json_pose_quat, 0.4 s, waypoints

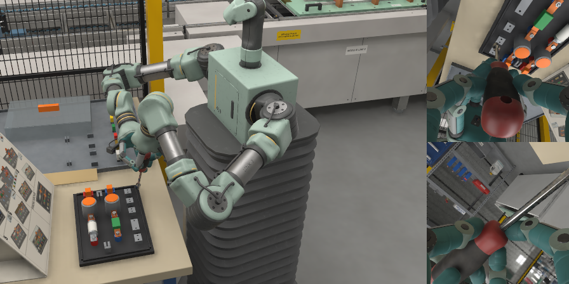R 402 60 1095, 0 90 -43, -97 -11 -23, 21, tips 0 -23 146, 14 7 144, -15 8 145. L 406 86 1146, 2 -44 -90, 67 67 -31, 26, tips 0 25 147, 17 -10 147, -16 -9 146. Base. Camera 777 1275 2027, -37 -75 -56, -90 43 3
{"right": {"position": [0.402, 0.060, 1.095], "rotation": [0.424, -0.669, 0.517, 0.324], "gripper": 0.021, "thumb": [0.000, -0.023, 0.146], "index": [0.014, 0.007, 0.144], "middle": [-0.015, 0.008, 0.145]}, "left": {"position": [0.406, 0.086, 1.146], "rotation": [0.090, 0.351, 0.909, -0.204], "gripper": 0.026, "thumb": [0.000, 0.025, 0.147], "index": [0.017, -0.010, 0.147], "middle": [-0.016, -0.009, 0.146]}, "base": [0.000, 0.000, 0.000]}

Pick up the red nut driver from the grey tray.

{"right": {"gripper": 0.026, "thumb": [0.000, -0.027, 0.146], "index": [0.016, 0.009, 0.145], "middle": [-0.018, 0.010, 0.146]}, "left": {"position": [0.407, 0.086, 1.146], "gripper": 0.011, "thumb": [0.000, 0.007, 0.139], "index": [-0.004, 0.003, 0.134], "middle": [0.003, 0.002, 0.134]}}
